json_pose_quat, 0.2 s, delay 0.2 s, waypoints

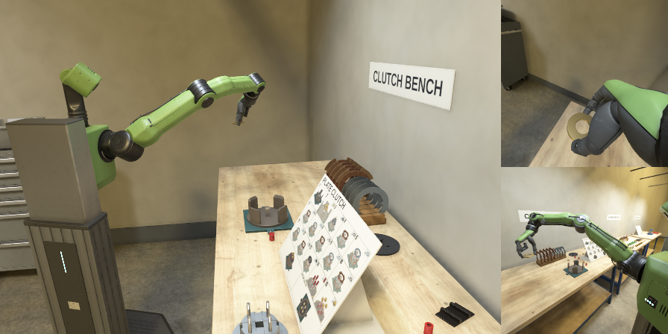R 518 -483 317, -12 30 -95, 94 35 -1, 32, tips 14 14 125, 15 78 126, 6 45 63, -10 43 56. Base. Camera -1094 -932 646, 92 23 -32, 23 -97 -5
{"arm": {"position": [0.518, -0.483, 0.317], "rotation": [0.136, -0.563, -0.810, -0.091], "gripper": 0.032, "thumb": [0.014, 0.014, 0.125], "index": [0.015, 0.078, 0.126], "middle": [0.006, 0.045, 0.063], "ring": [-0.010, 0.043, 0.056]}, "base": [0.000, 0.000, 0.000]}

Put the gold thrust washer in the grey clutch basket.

{"arm": {"rotation": [0.136, -0.565, -0.809, -0.094], "gripper": 0.017, "thumb": [0.015, 0.032, 0.122], "index": [0.017, 0.060, 0.123], "ring": [-0.010, 0.042, 0.056]}, "base": [0.000, 0.000, -0.235]}
